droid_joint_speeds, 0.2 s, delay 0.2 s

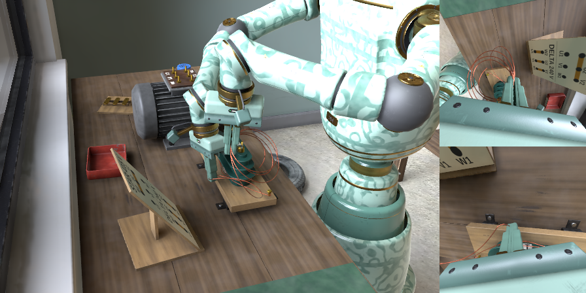R joints 83 1 -99 61 112 -82 69, 512 40 51, -9 15 -99, 23 -96 -16, 0. L joints 92 47 -78 96 128 -111 -28, 524 224 239, 0 -15 -99, 93 -37 6, 2. Torso joints 294. Base. Camera 789 1015 716, -25 -83 -49, -96 29 0

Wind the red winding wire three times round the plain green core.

[0.00, 0.00, 0.00, 0.00, 0.00, 0.00, 0.00, 1.00, 0.00, 0.00, 0.00, 0.00, 0.00, 0.00, 0.00, 0.98, 0.000, 0.000, 0.000, 0.00]
